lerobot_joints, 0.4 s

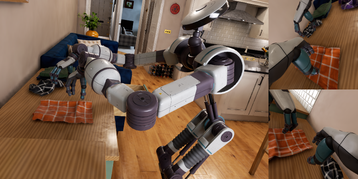R joints 83 46 -49 87 79 -58 -15, 864 -223 958, 10 15 -98, 72 67 18, 69, tips 21 13 153, 30 103 155, 6 103 154. L joints 98 29 -72 99 63 -70 20, 751 -52 951, -5 7 -100, -69 72 8, 70, tips 21 -13 153, 30 -103 155, 5 -103 155. Torso joints 441. Base. Camera 676 1051 1436, -21 -91 -35, -97 17 15
{"right_j1.pos": 83.4, "right_j2.pos": 45.7, "right_j3.pos": -48.6, "right_j4.pos": 86.6, "right_j5.pos": 79.3, "right_j6.pos": -57.7, "right_j7.pos": -14.8, "right_grip.pos": 58, "right_thumb_x.pos": 21.3, "right_thumb_y.pos": 13.2, "right_thumb_z.pos": 153.2, "right_index_x.pos": 29.6, "right_index_y.pos": 102.8, "right_index_z.pos": 154.5, "right_middle_x.pos": 5.8, "right_middle_y.pos": 102.8, "right_middle_z.pos": 154.1, "left_j1.pos": 97.8, "left_j2.pos": 28.9, "left_j3.pos": -71.9, "left_j4.pos": 98.6, "left_j5.pos": 63.2, "left_j6.pos": -70.3, "left_j7.pos": 20.1, "left_grip.pos": 59, "left_thumb_x.pos": 21.1, "left_thumb_y.pos": -12.8, "left_thumb_z.pos": 153.4, "left_index_x.pos": 29.7, "left_index_y.pos": -102.8, "left_index_z.pos": 155.1, "left_middle_x.pos": 5.5, "left_middle_y.pos": -103.0, "left_middle_z.pos": 154.6, "t1.pos": 441.2, "forward.pos": 0.0, "left.pos": 0.0, "turn_left.pos": 0.0}

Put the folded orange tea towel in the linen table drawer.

{"right_j1.pos": 84.8, "right_j2.pos": 46.0, "right_j3.pos": -53.6, "right_j4.pos": 97.1, "right_j5.pos": 61.9, "right_j6.pos": -62.6, "right_j7.pos": 13.8, "right_grip.pos": 58, "right_thumb_x.pos": 21.4, "right_thumb_y.pos": 13.2, "right_thumb_z.pos": 153.2, "right_index_x.pos": 29.6, "right_index_y.pos": 103.0, "right_index_z.pos": 154.5, "right_middle_x.pos": 5.8, "right_middle_y.pos": 103.0, "right_middle_z.pos": 154.1, "left_j1.pos": 96.3, "left_j2.pos": 34.4, "left_j3.pos": -70.9, "left_j4.pos": 102.1, "left_j5.pos": 55.4, "left_j6.pos": -70.9, "left_j7.pos": 34.0, "left_grip.pos": 59, "left_thumb_x.pos": 21.2, "left_thumb_y.pos": -13.4, "left_thumb_z.pos": 153.4, "left_index_x.pos": 29.7, "left_index_y.pos": -102.5, "left_index_z.pos": 155.1, "left_middle_x.pos": 5.5, "left_middle_y.pos": -103.2, "left_middle_z.pos": 154.6, "t1.pos": 441.1, "forward.pos": 0.1, "left.pos": 0.0, "turn_left.pos": 0.0}
